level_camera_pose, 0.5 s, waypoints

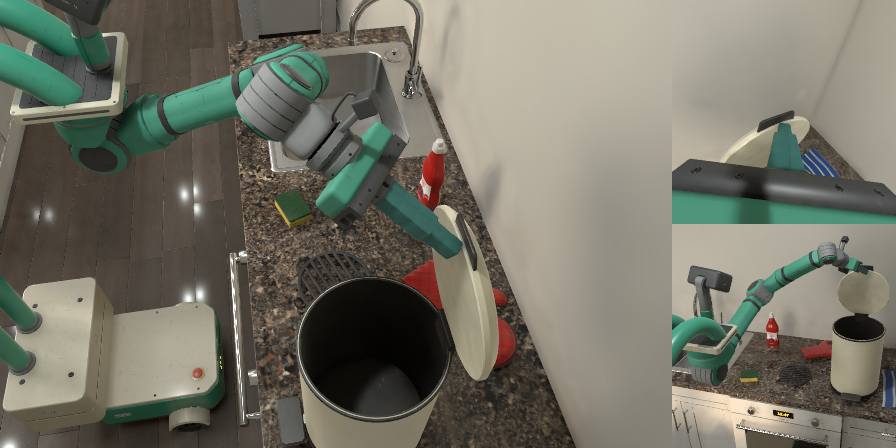R 143 578 402, 77 50 -40, -46 0 -89, 0. Camera 2085, 0 80 60, 100 -1 0
R536645351577550460454500411000

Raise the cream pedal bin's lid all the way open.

R546644352577549460454500411000
